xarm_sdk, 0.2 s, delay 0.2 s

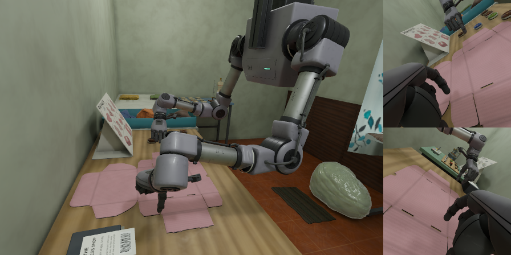R 429 -198 853, 3 23 -97, 12 97 23, 45, tips 15 5 123, 24 87 123, 5 44 75, -11 40 66, -27 38 60. L 501 194 854, 6 -22 -97, -26 94 -23, 46, tips 15 -3 124, 24 -83 120, 5 -44 74, -11 -40 67, -27 -38 60. Base. Camera 544 727 1256, -26 -92 -31, -97 25 6
right.set_servo_cartesian([429.3, -197.6, 853.0, 166.6, 0.0, 172.8])
right.set_gripper_position(400)
right.move_thumb(15.2, 5.2, 123.2)
right.move_index(24.2, 87.1, 123.4)
right.move_middle(5.0, 43.7, 74.7)
right.move_ring(-11.3, 40.1, 66.3)
right.move_little(-27.1, 37.9, 59.7)
left.set_servo_cartesian([500.7, 193.9, 853.9, -166.7, 0.2, -164.6])
left.set_gripper_position(405)
left.move_thumb(15.1, -2.8, 123.8)
left.move_index(24.0, -83.5, 120.0)
left.move_middle(5.0, -43.6, 74.4)
left.move_ring(-11.3, -40.4, 66.6)
left.move_little(-27.1, -37.7, 59.8)
base.move(0.0, 0.0, 0.0)

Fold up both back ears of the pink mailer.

right.set_servo_cartesian([509.5, -189.6, 845.3, 168.3, 0.1, 175.1])
right.set_gripper_position(195)
right.move_thumb(15.3, 22.4, 108.6)
right.move_index(22.8, 70.5, 109.9)
right.move_middle(5.0, 43.7, 74.6)
right.move_ring(-11.1, 39.6, 66.4)
right.move_little(-26.8, 38.0, 59.7)
left.set_servo_cartesian([510.3, 191.0, 845.1, -168.0, -0.2, -175.1])
left.set_gripper_position(215)
left.move_thumb(15.2, -20.5, 108.4)
left.move_index(23.6, -73.4, 109.2)
left.move_middle(5.0, -43.6, 74.3)
left.move_ring(-10.9, -40.0, 67.2)
left.move_little(-26.8, -38.0, 59.6)
